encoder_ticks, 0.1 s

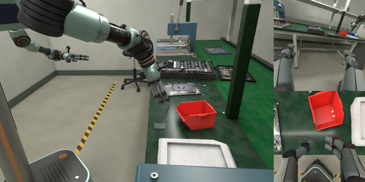R joints -25 73 105 45 -56 159, 425 -552 850, 33 -24 -91, -68 -73 -5, 29, tips 0 -24 146, 12 23 147, -12 22 147. L joints 7 33 45 126 -84 -21, 480 347 821, 51 -86 -9, -85 -51 14, 126, tips 0 75 145, 12 -74 147, -12 -74 147. Torso joints 732. Camera -78 -1029 1191, 56 72 -41, 78 -63 -4
1760,2882,3239,2561,1410,3853,29,0,-24,146,12,23,147,-12,22,147,2131,2428,2562,3484,1094,1806,126,0,75,145,12,-74,147,-12,-74,147,732

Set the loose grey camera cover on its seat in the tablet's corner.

1776,2898,3156,2764,1358,3706,29,0,-24,146,12,22,147,-12,22,147,2129,2429,2566,3485,1095,1807,126,0,75,145,12,-74,147,-12,-74,147,732
